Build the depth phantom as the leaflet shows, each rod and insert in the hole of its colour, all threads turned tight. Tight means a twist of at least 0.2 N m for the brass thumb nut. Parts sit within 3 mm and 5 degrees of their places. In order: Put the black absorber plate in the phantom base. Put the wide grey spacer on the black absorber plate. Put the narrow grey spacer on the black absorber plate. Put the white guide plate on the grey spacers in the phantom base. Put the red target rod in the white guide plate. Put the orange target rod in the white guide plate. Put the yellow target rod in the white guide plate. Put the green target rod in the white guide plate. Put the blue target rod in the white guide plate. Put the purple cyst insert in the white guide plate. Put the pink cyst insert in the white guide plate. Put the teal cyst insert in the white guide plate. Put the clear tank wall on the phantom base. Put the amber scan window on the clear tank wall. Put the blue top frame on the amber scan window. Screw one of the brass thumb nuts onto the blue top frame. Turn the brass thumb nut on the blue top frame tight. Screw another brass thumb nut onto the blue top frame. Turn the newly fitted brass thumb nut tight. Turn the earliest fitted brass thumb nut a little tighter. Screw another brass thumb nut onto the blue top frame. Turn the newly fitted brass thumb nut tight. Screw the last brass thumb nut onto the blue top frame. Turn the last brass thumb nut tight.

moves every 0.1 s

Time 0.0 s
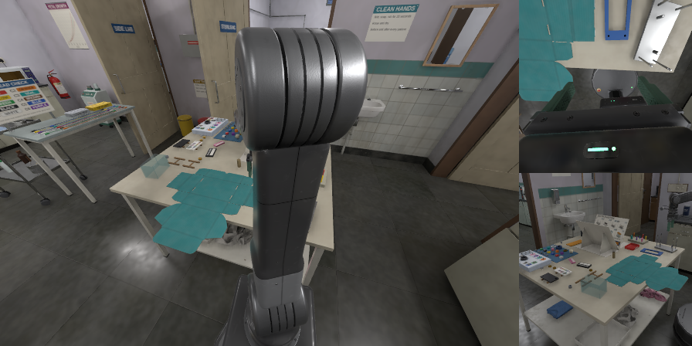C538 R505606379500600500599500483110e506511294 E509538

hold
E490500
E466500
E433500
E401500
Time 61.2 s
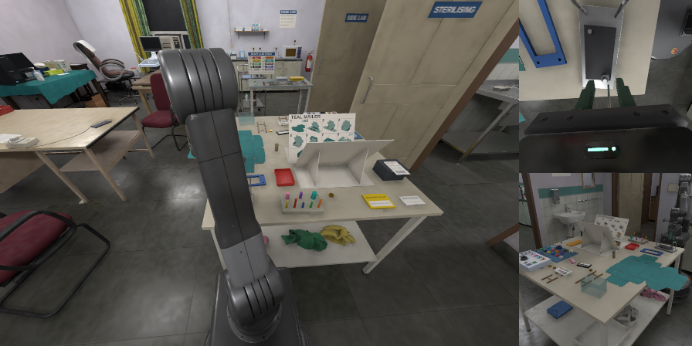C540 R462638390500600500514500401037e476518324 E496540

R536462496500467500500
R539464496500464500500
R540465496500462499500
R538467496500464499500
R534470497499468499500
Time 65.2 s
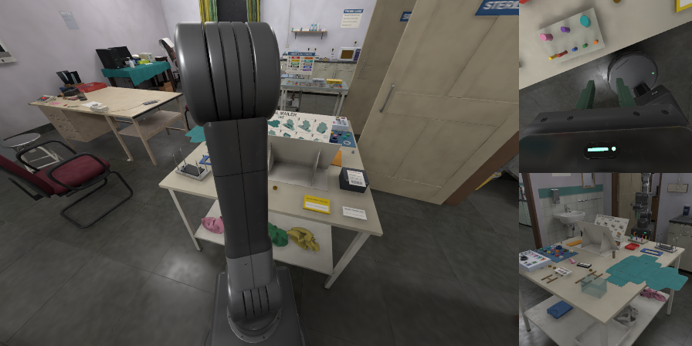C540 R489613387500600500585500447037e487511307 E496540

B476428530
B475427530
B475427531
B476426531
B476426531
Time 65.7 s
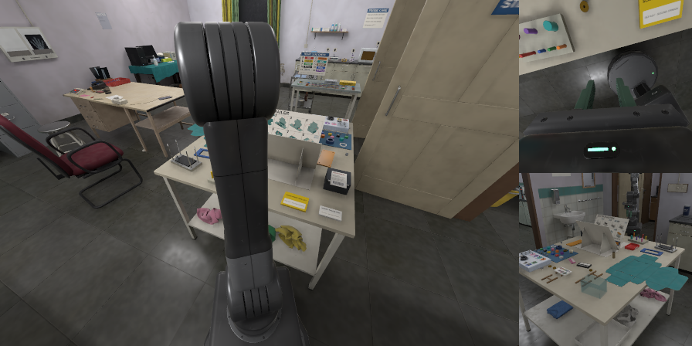C540 R489613387500600500585500447037e487511307 E496540

B476427530
B476428530
B477428530
B477429530
B477430530
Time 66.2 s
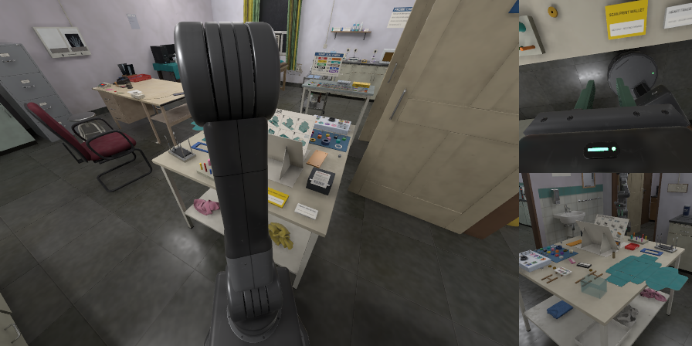C540 R489614387500600500585500447037e487511307 E496540

B477431529
B477432528
B478434527
B479436527
B480438526
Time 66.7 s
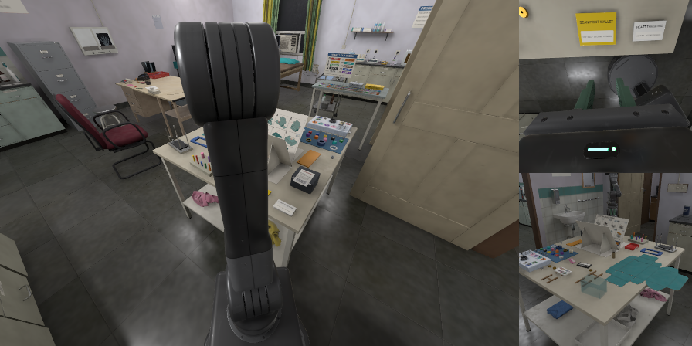C540 R489613387500600500585500447037e487511307 E496540

B480441525
B480443524
B481445523
B483448522
B484451521
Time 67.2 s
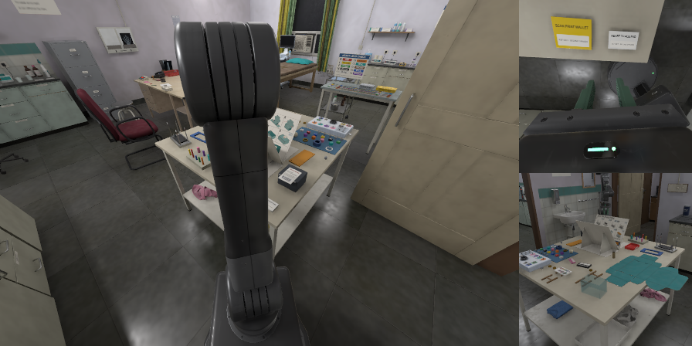C540 R489613387500600500585500447037e488511307 E496540

B484454519
B485456518
B486459517
B487463516
B488467514
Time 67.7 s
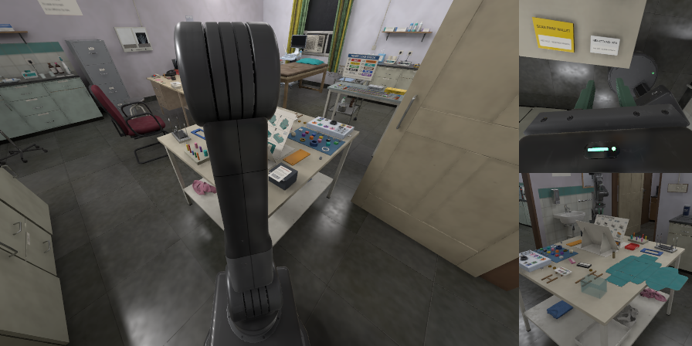C540 R489613387500600500585500447037e488511306 E496540

B490470512
B491473511
B492477510
B493481508
B494484506
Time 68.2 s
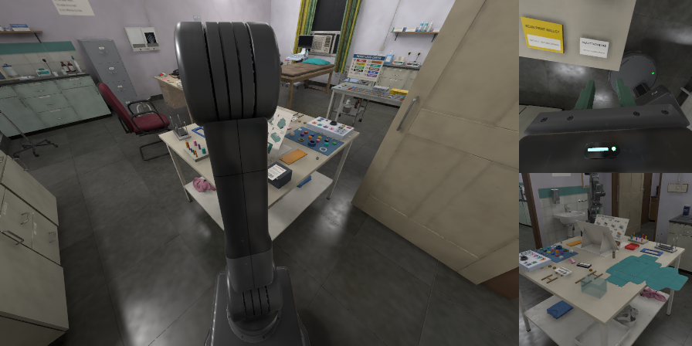C540 R489613387500600500585500447037e489511306 E496540

B496488505
B497492504
hold
B500497503
B502491511
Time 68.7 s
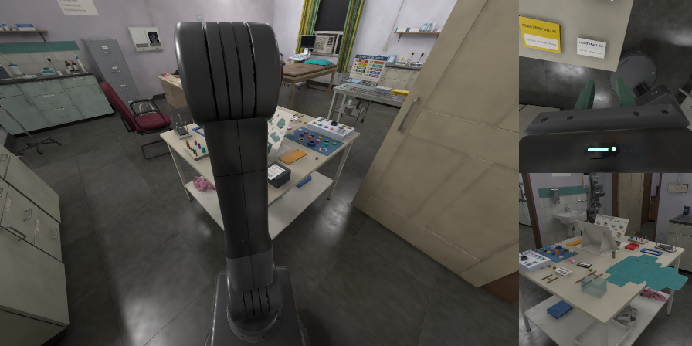C540 R489613387500600500585500447037e490511306 E496540

B503481524
B505472537
B507464548
B510456558
B511450566
